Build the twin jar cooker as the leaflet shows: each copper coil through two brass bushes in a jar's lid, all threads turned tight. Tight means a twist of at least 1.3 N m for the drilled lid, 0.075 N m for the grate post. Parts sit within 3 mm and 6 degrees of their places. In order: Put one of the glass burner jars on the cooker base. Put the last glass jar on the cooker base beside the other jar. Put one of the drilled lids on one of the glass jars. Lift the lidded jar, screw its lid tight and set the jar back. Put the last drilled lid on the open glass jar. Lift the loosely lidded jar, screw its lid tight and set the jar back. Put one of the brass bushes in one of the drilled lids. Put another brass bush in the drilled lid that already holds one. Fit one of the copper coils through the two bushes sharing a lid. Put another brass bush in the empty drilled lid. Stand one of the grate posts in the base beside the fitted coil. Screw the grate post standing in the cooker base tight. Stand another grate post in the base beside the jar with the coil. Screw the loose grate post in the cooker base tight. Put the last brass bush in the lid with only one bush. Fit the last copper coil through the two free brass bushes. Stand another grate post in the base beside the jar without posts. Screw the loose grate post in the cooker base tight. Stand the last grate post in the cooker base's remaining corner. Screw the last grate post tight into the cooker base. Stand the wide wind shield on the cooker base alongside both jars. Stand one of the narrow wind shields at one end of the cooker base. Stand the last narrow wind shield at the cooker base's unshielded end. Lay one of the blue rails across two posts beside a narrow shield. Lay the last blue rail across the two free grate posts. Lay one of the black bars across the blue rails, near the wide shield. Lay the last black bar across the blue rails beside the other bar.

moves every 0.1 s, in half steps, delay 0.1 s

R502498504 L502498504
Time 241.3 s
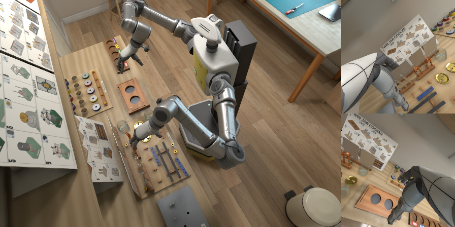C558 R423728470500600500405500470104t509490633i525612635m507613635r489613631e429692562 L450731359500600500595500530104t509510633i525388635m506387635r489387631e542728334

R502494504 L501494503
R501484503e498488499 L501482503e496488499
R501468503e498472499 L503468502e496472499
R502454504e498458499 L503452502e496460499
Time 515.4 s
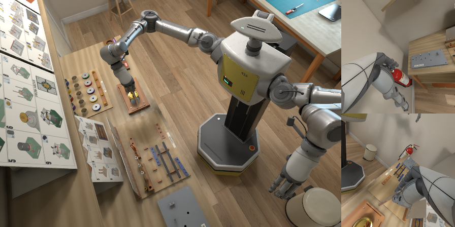C558 R418744443500600499559499419002t516536634i517560635m507548568r489547560e449704530 L575694302500600500559500581104t509510633i525388635m506387636r489387631e675660346

R445528515501490502500
R469518511
Ri502488496
hold
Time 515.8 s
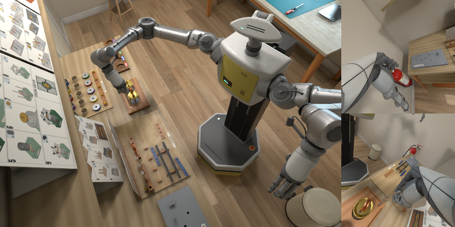C558 R408750446501600500563499422002t516536634i517560635m507548568r489547560e447707526 L575694302500600500559500581104t509510633i525388635m506387636r489387631e676659347

hold
hold
hold
hold
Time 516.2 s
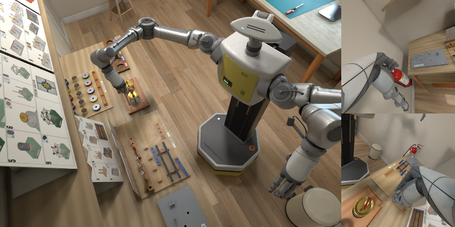C558 R408750446500600500563500422002t516537634i517561636m507548568r489547560e447707526 L575694302500600500559500581104t509510633i525388635m506387636r489387631e676659347

R502498499
hold
hold
hold
R504504499496500498500
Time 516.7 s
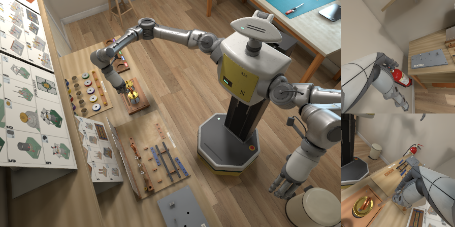C558 R408750445500600500563500422002t516537634i517561636m507548568r489547560e447707526 L575694302500600500559500581104t509510633i525388635m506387636r489387631e676659347

R505510497495500496500
R503516498
R503518501
R503518501
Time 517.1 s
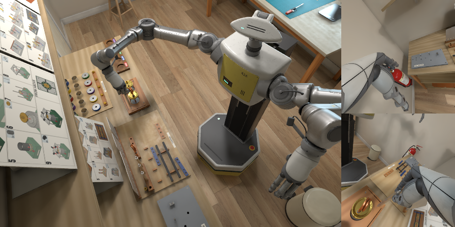C558 R408753445502600498563497422002t516537634i517561636m507548568r489547560e447709526 L575694302500600500559500581104t509510633i525388635m506387636r489387631e676659347

R503514501
R503510501
R501514502
R501514502
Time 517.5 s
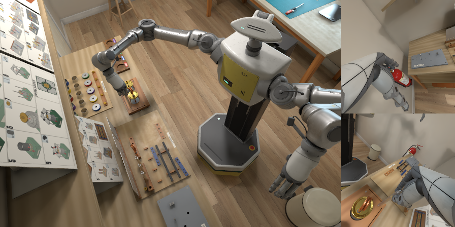C558 R408755445502600498563497422001t516537634i517561636m507548568r489547560e447710526 L576694302500600500559500581104t509510633i525388635m506387636r489387631e676659347

hold
hold
hold
R502500503501502502500
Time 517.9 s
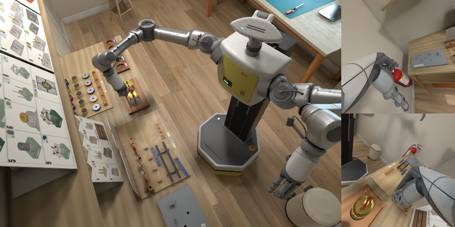C558 R408756445502600498563497422001t516538634i517560636m507548568r489547560e447710526 L575694302500600500559500581104t509510633i525388635m506387636r489387631e676659347

R501500504505510504500
R501502504505544504500
R502500503503578501500
R503500505500598500500e544452572
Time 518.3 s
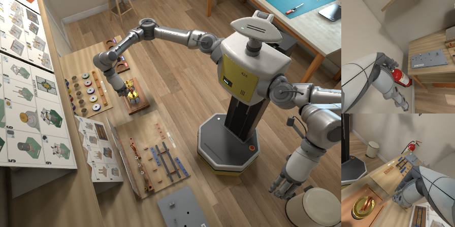C558 R408756445500600501546501411000t516538634i517560636m507548568r489547560e451707533 L575694301500600500559500581104t509510633i525388635m506387636r489387631e676659347

R503502505498600501500
R502502503499600503500
R503502501498598501500
R503502498497596502500
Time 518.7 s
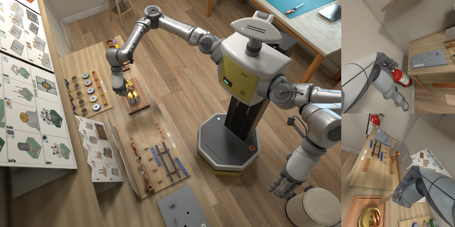C558 R408756446500600502478502402002t516537634i517560636m507548568r489547560e458697544 L575694302500600500559500581104t509510633i525388635m506387636r489387631e675660346

R504502499497596502500
R504502499498598504500
R501502502499600503500
R500502500499602503500
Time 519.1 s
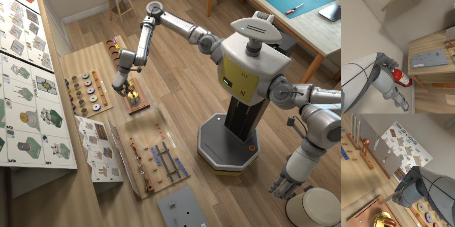C558 R408756445501600501427501432002t516537634i517560636m507548568r489547560e459698545 L575694302500600500559500581104t509510633i525388635m506387636r489387631e675660346

R500502500501602502500
R500502500501602502500e450552423
R502500499503600501500
R503498501503570501500
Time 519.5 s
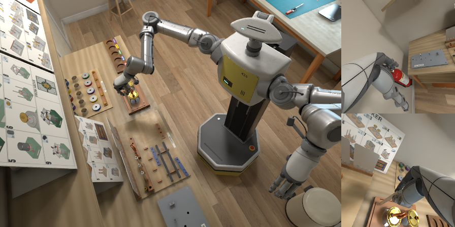C558 R408756445500600499400500505002t516537634i517560636m507548568r489547560e449710531 L575694302500600500559500581104t509510633i525388635m506387636r489387631e675660346

R503494501503532501500
R502492503
hold
hold
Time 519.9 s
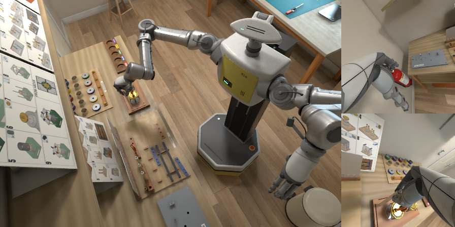C558 R408755445500600500404500527002t516537634i517560636m507548568r489547560e447711527 L575694302500600500559500581104t509510633i525388635m506387636r489387631e676660346

hold
R500494500
R501488502
hold
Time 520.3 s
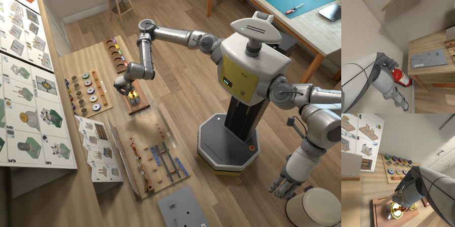C558 R408755445500600500404500527002t516537634i517560636m507548568r489547560e447711527 L575694301500600500559500581104t509510633i525388635m506387636r489387631e675660346

hold
hold
hold
R501498502500496500500
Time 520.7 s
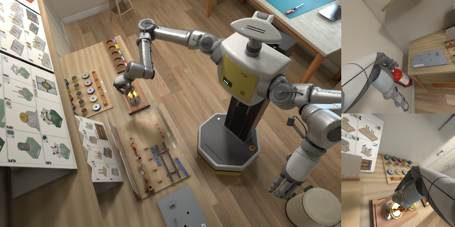C558 R408754445500600500404500527002t516537634i517560636m507548568r489547560e447711527 L575694302500600500559500581104t509510633i525388635m506387636r489387631e675660346

R503496501500486500500
R501496502500450500500
R501498502500410500500
R502498503500388500500
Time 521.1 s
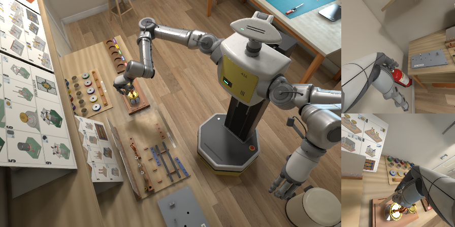C558 R408754445501600501400500504002t516537634i517560636m507548568r489547560e451707535 L575694301500600500559500581104t509510633i525388635m506387636r489387631e675660346

R503496505497382499500e555440574
R502496503497388499500
R500496500496394501500
R500498500496398498500
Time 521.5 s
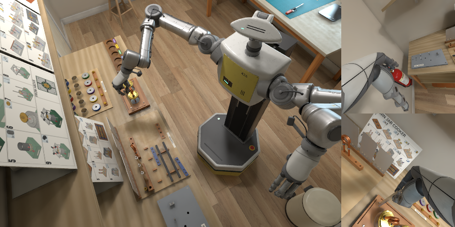C558 R408754445500600502428502431002t516537634i517560636m507548568r489547560e460697545 L575694302500600500559500581104t509510633i525388635m506387636r489387631e675660346

R498496501496400498500
R498496501497400499500
R502496499497396499500
R503496501498390497500
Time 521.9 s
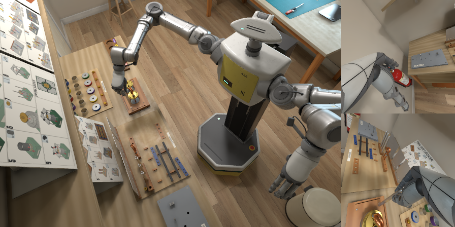C558 R408754446499600501490501401002t516537634i517560636m507548568r489547560e456700541 L575694302500600500559500581104t509510633i525388635m506387636r489387631e675660346

R503496498498382497500e446554416
R503496498501394497500
R503494498501436497500
R504494499502476499500
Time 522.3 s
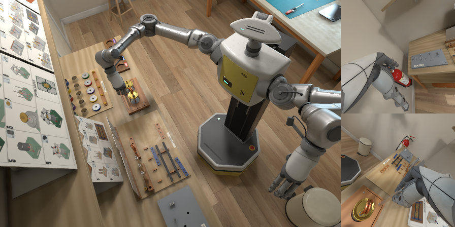C558 R408754445499600499560500420002t516537634i517560636m507548568r489547560e447708527 L575694302500600500559500581104t509510633i525388635m506387636r489387631e675661346

hold
hold
hold
hold
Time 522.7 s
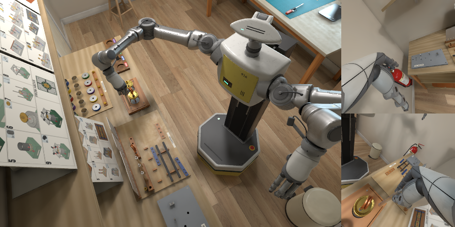C558 R408754445499600500563500423002t516537634i517560636m507548568r489547560e447708527 L575694302500600500559500581104t509510633i525388635m506387636r489387631e676661346

R502500499
R503500501
hold
R501498502
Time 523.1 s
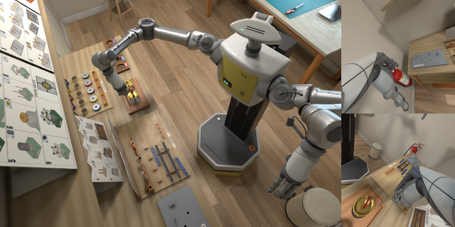C558 R408754445500600500563500423002t516537634i517560636m507548568r489547560e447708526 L575694302500600500559500581104t509510633i525388635m506387636r489387631e675661346

hold
hold
R503500501498500497500
R503504498494500494500
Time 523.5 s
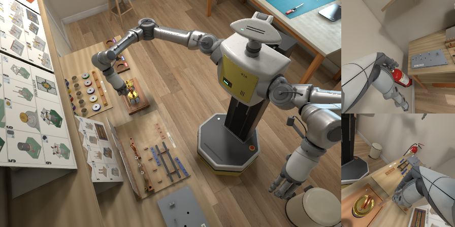C558 R408754445500600500563500422002t516537634i517560636m507548568r489547560e447709526 L575694302500600500559500581104t509510633i525388635m506387636r489387631e675661346

hold
hold
hold
hold
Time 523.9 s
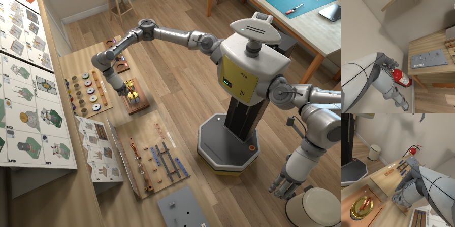C558 R408755445502600497563497423002t516537634i517560636m507548568r489547560e447709526 L575694302500600500559500581104t509510633i525388635m506387636r489387631e675661346

hold
hold
R504496502
hold
hold
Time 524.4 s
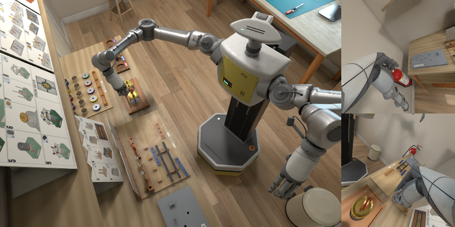C558 R408755445502600497563497423002t516537634i517560636m507548568r489547560e447709526 L575694302500600500559500581104t509510633i525388635m506387636r489387631e675661346

hold
R503500501
R502502499
R502502499
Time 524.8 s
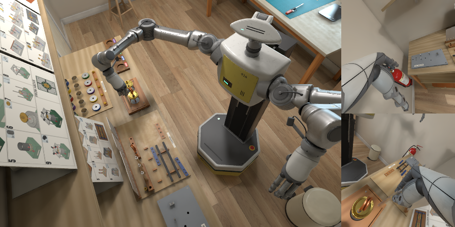C558 R408755445502600497563497423002t516537634i517560636m507548568r489547560e447709526 L575694302500600500559500581104t509510633i525388635m506387636r489387631e675661346

R502502499
hold
R503502501
hold
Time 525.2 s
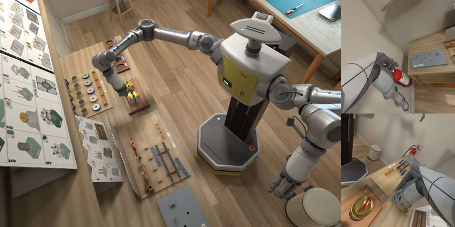C558 R408756444502600497563497423002t516537634i517560636m507548568r489547560e447710526 L575694302500600500559500581104t509510633i525388635m506387636r489387631e675661346

R501500502
R503500501
hold
R504500502
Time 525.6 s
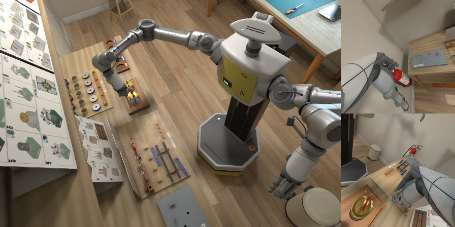C558 R408756444502600497563497423002t516537634i517560636m507548568r489547560e447710526 L575694302500600500559500581104t509510633i525388635m506387636r489387631e675661346

hold
R502500503
R501502502
hold
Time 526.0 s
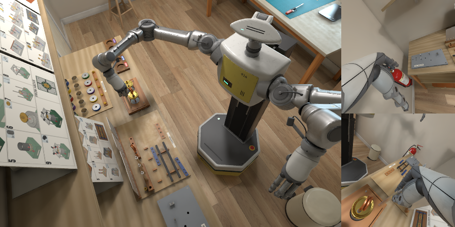C558 R408757445502600497563497422002t516537634i517560636m507548568r489547560e447710526 L575694302500600500559500581104t509510633i525388635m506387636r489387631e675661346

R502502499
R503502501
R503504501
hold
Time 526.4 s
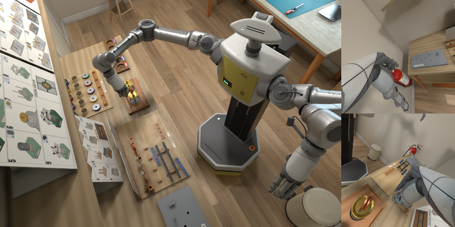C558 R408758444502600497563497422002t516537634i517560636m507548568r489547560e447711526 L575694302500600500559500581104t509510633i525388635m506387636r489387631e675661346

hold
hold
R502500503502502503500
R503500505505512504500
R502500506505544504500
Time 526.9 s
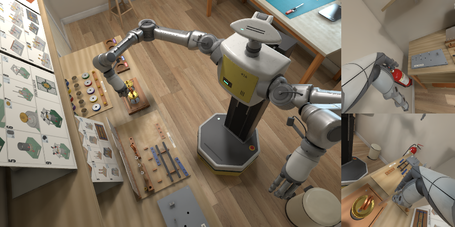C558 R408758445501600498562498422002t516537634i517560636m507548568r489547560e447710527 L575694302500600500559500581104t509510633i525388635m506387636r489387631e675661346

R502500506504578502500
R502500506501598502500
R502500506498602501500
R502500506498600501500
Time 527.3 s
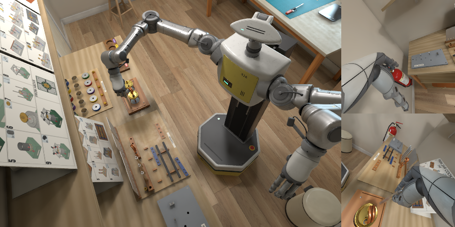C558 R408758445500600502504502400001t516538634i517561636m507548568r489547560e455702540 L575694302500600500559500581104t509510633i525388635m506387636r489387631e676661346

R503500505498598501500
R504500502498596501500
R506500501497596502500
R506502501498598501500
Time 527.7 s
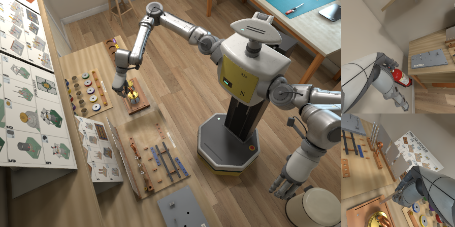C558 R408758445501600501440501420001t517538634i517562636m507548568r489547560e460698545 L575694301500600500559500581104t509510633i525388635m506387636r489387631e675661346

R504500502499600503500
R504500499499602503500e464542457
R504500499501602502500
R503500501501602502500
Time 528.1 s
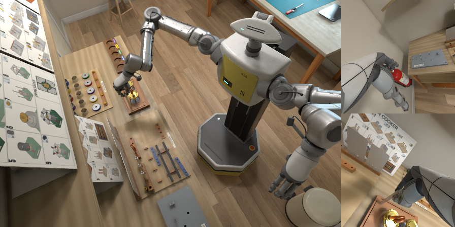C558 R408758445501600500405500470001t517538634i517562636m507548568r489547560e456703542 L575694302500600500559500581104t509510633i525388635m506387636r489387631e675661346

R503500501503600501500
R504496499503570501500
R504492499503532501500
R503492501
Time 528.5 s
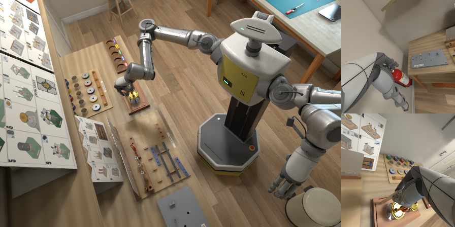C558 R408758445500600500404500527001t517538634i517562636m507548568r489547560e448712528 L575694301500600500559500581104t509510633i525388635m506387636r489387631e675660346

hold
R503492501
hold
Rt501510496i502487495
R503494501500498500500t501504499i501495499
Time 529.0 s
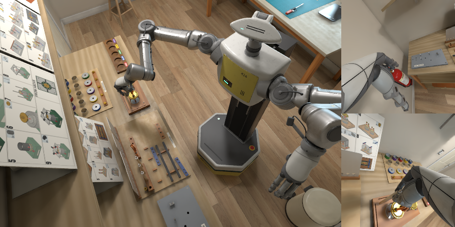C558 R408758445500600500404500527001t516538634i517562636m507548568r489547560e447712527 L575694302500600500559500581104t509510633i525388635m506387636r489387631e676660347

R503494501500492500500t500500501i500501500
R503496501500462500500t500499500
R503498501500428500500
R502500503499406498500t500499499i500500499e545450578
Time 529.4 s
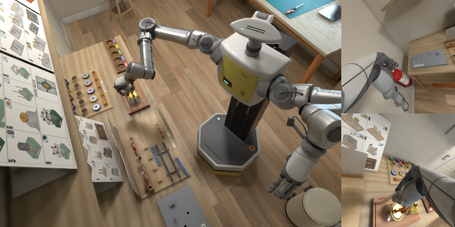C558 R408757445500600501400500502004t516536634i517564636m507548568r489547560e450709533 L575694301500600500559500581104t509510633i525388635m506387636r489387631e676660346

R503498505497398499500t500498500i500502500
R503498505497398499500t499496500i499506499m500500502r500499502
R502498503497398499500i499506499m500499505r500498506
R500498500497400499500i499503499m500497506r500497507
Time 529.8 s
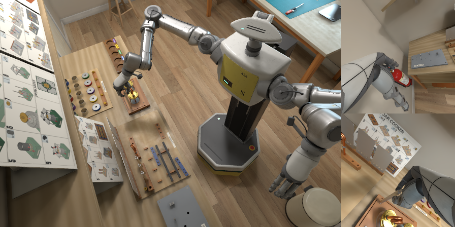C558 R408757445500600502423502436009t516533634i516569635m507548570r489546563e459699544 L575694302500600500559500581104t509510633i525388635m506387636r489387631e676660346

R500496500497402499500t500500501i500500501m500499507r500498507
R499496503497404499500i500498500r500499505
R499496503496406498500t500501500i500498500m499501505
R500496500496402498500m499500502
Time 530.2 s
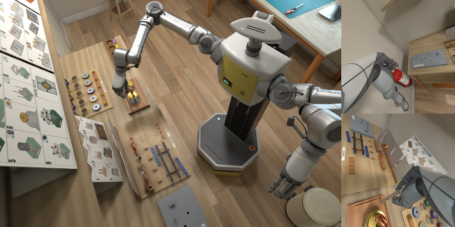C558 R408757446499600501480501402009t516533635i516568635m507547577r489543570e458697544 L575694302500600500559500581104t509510633i525388635m506387636r489387631e675660346

R503498498499398498500m500500502r500500501
R503498498499398498500m500500502
R504498499501398497500
R504496499501422497500
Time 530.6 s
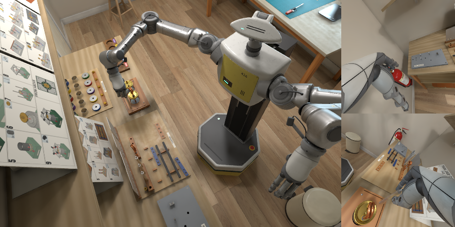C558 R408757445499600500541500409008t516533634i516568636m507546580r489543571e452705536 L575694302500600500559500581104t509510633i525388635m506387636r489387631e675660346

R504498499501460497500
hold
hold
Ri500499500
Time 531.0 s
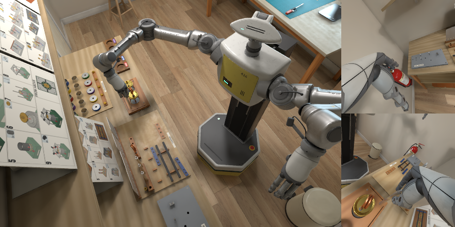C558 R408757445500600499563500423008t516533634i516568636m507547580r489543571e447710527 L575694302500600500559500581104t509510633i525388635m506387636r489387631e676660347

R501498502502504499500t500503500i500496500e495492496
R502498499503506501500t501504500i501495500
R503498501501508502500t501504500i501494500
R504498502498508501500t501504500i501494500
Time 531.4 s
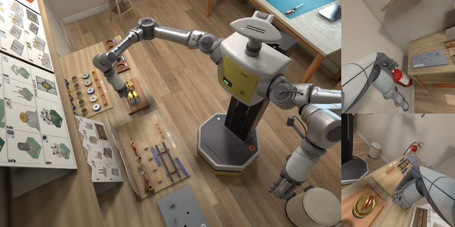C558 R408757445500600501561501420003t516536634i517564636m507547580r489543571e447708527 L575694301500600500559500581104t509510633i525388635m506387636r489387631e676660346

R502498503500508500500t500501500i500498499
R501500502500514500500t500505498i501494497m500500499r500500499
R501500502500548500500t501509497i502489496m500500497r500500497
R501498502500588500500t501512496i502487496m500500496
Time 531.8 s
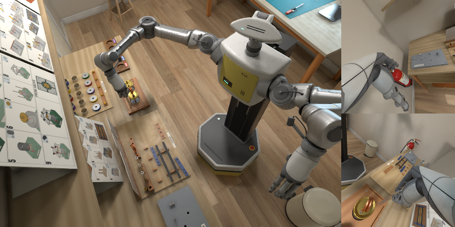C558 R408757445500600501547501412001t516538634i518563635m507547579r489544570e450706531 L575694301500600500559500581104t509510633i525388635m506387636r489387631e676660346

R502498503498608501500t501511497r500500497
R502498506499608503500t501510497m500500497r500500497
R502498503499602503500t501510497m500500497r500500497
R503498501498598501500t500509497i502487495m500500497r500500497
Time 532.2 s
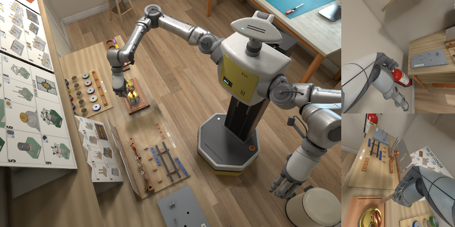C558 R408757445501600502475502403000t517539634i517563636m507547575r489544566e458697543 L576694302500600500559500581104t509510633i525388635m506387636r489387631e676660346

R504498502497598502500t500509497m500500497r500501497
R504498502497602502500t501510497m500500497r500501497
R504498502498604504500t501510497m500500497r500501497
R503498501499610503500t501510497m500500497r500501498
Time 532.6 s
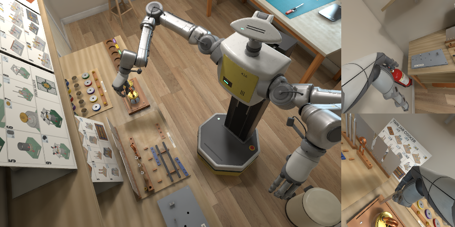C558 R408757445501600500423501436000t517539634i518563635m507547571r489545563e460697545 L575694302500600500559500581104t509510633i525388635m506387636r489387631e675660346

R501498502501614502500t501509497m500501497e450552437
R501498502501616502500t501509497r500502499
R503496501504604502500t501510497
R503496501504562502500t501510497m500501499
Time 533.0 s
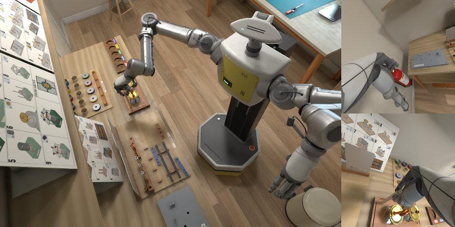C558 R408757445501600499402501517001t517538634i518562635m507548568r489547560e449709530 L575694301500600500559500581104t509510633i525388635m506387636r489387631e675660346

Rt501510497
Rt500510497i501489496
Rt500506498i501493498
Rt500503499i501496499
